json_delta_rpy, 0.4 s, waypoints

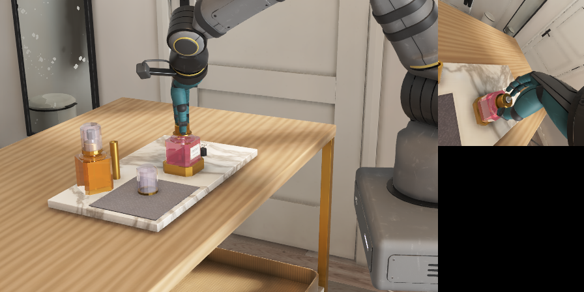R 487 -142 924, 0 1 -100, 18 -98 -1, 37, tips 13 15 105, 20 65 106, 5 64 105. Camera 303 1022 1298, 9 -94 -33, -100 -9 -2

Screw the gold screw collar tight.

{"arm": {"position": {"x": -0.5, "y": 2.9, "z": -1.3}, "rotation": {"roll": 0.0, "pitch": -0.2, "yaw": 50.3}, "thumb": {"thumb_x": -0.1, "thumb_y": -1.0, "thumb_z": 0.0}, "index": {"index_x": 0.0, "index_y": 0.1, "index_z": 0.0}, "middle": {"middle_x": 0.7, "middle_y": 0.5, "middle_z": 0.0}}}
